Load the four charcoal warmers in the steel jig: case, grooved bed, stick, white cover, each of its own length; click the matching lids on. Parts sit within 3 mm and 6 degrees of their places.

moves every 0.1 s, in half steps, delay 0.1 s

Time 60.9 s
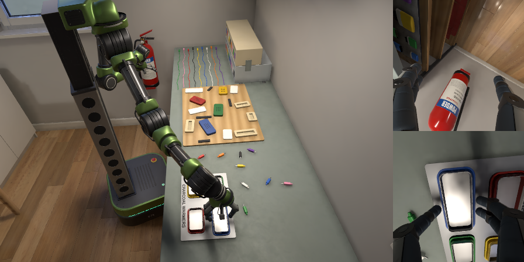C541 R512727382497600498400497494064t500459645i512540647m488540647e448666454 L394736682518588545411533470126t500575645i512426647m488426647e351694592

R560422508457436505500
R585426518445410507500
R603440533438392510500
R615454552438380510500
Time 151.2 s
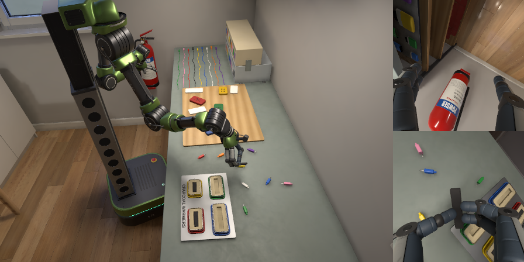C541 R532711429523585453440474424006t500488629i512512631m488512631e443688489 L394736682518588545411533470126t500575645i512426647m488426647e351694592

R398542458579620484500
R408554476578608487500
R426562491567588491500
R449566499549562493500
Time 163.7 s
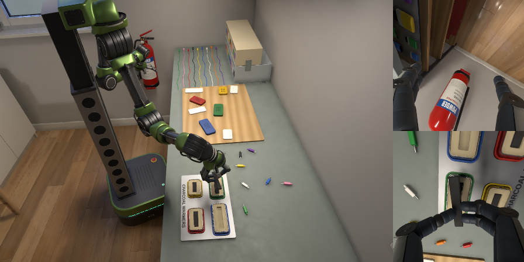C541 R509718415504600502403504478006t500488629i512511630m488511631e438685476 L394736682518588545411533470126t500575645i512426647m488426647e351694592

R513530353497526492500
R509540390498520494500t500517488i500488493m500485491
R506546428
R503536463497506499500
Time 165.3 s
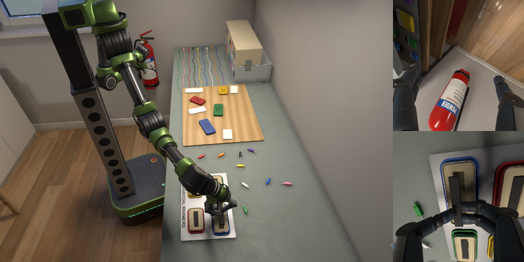C541 R512728386509600500400509496006t500488629i512511630m488511631e444672458 L394736682518588545411533470126t500575645i512426647m488426647e351694592

R490506495
R490508497
R493512498
R496512499
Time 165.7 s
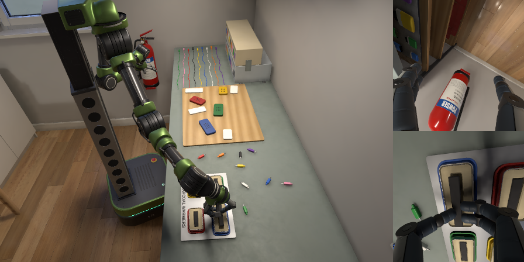C541 R511729385509600500400509496006t500488629i512511630m488511631e443672458 L394736682518588545411533470126t500575645i512426647m488426647e351694592

R498512501
R498508501
hold
hold
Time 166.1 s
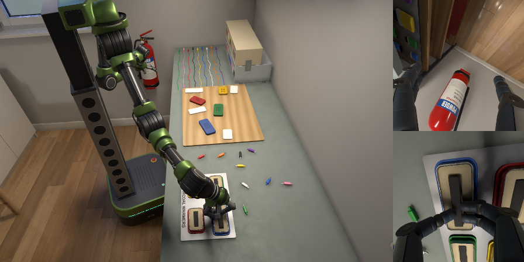C541 R511731385509600500400509496006t500488629i512511630m488511631e443672457 L394736682518588545411533470126t500575645i512426647m488426647e351694592

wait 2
Rt500511493i500492496m500491495
R498498501t500500501i500499500m500499500
Rt500498500i500501500m500501500
Rt500497500i500503500m500503500
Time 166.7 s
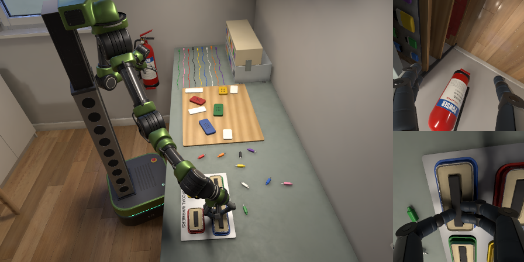C541 R511731385509600500400509496007t500487630i512511631m488511631e443672457 L394736682518588545411533470126t500575645i512426647m488426647e351694592

Rt500496500i500505500m500505500
Rt500496500i500505500m500505500
hold
hold
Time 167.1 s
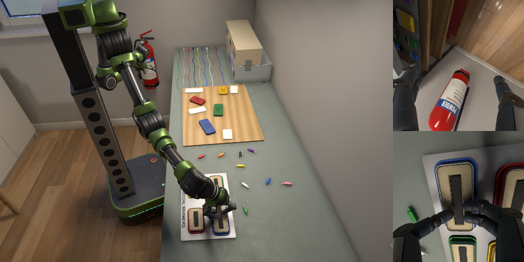C541 R511731385509600500400509496015t500483629i512516630m488516631e443672457 L394736682518588545411533470126t500575645i512426647m488426647e351694592

R498496501
R498492501
R498480505
R498464513
R502450535
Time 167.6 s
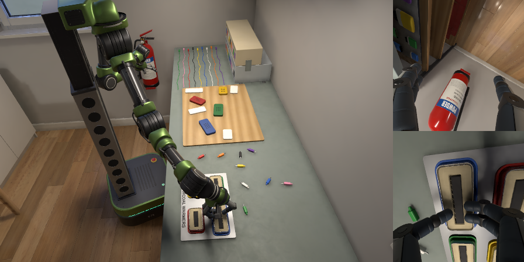C541 R511730385509600500400509496017t500482629i512517631m488517631e443672457 L394736682518588545411533470126t500575645i512426647m488426647e351694592

R508438563501498502500
R514438597
R519448629
R523462651501498504500
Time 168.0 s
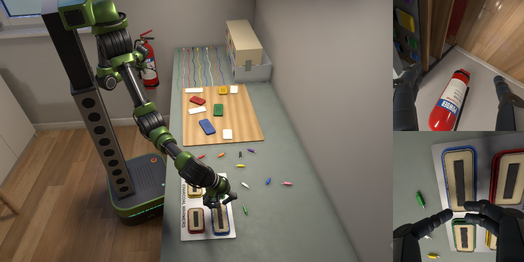C541 R513721395508600500400508495017t500482629i512517631m488517631e442679467 L394736682518588545411533470126t500575645i512426647m488426647e351694592

R523474664499498504500
R525482668
R525488668501498504500
R525490668501498504500
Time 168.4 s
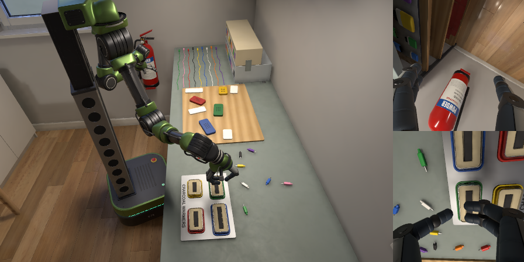C541 R516717418506600500400506494017t500482629i512517631m488517631e440686479 L394736682518588545411533470126t500575645i512426647m488426647e351694592

R525494668
R523498670501498504500
R523502670
R523506668501498504500
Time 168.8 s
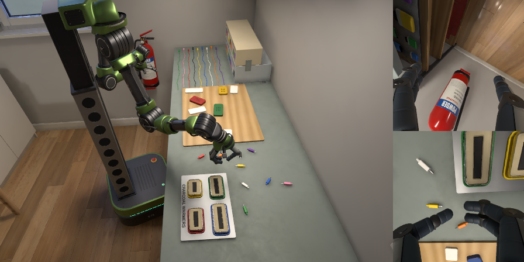C541 R521716445504600500400504493017t500482629i512517631m488517631e436691492 L394736682518588545411533470126t500575645i512426647m488426647e351694592

R525508668
R524516666501496504500
R523526664
R523534658
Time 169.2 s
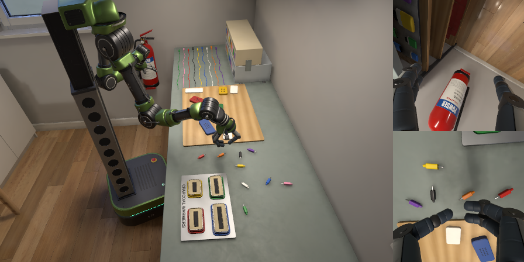C541 R525718472502600500400502492017t500482629i512517631m488517631e433694502 L394736682518588545411533470126t500575645i512426647m488426647e351694592

R521532646501498502500
R518526625501498502500
R513514600
R508508569
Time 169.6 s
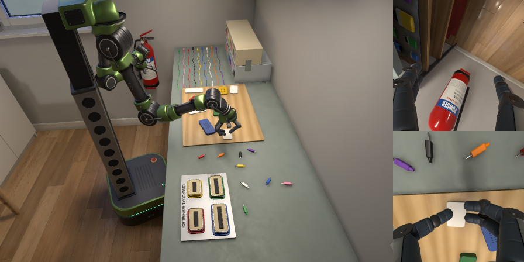C541 R529723496500600500400500491017t500482629i512517631m488517631e431695509 L394736682518588545411533470126t500575645i512426647m488426647e351694592

R504502539
hold
hold
hold
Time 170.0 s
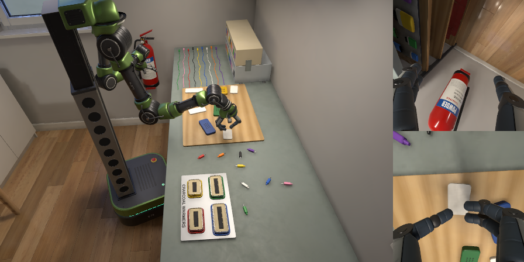C541 R530724504500600500400500491017t500482629i512517631m488517631e431695511 L394736682518588545411533470126t500575645i512426647m488426647e351694592

hold
Rt500491500i500508500m500508500
Rt500483502i500516502m500517502
Rt500483504i500517504m500517504
hold
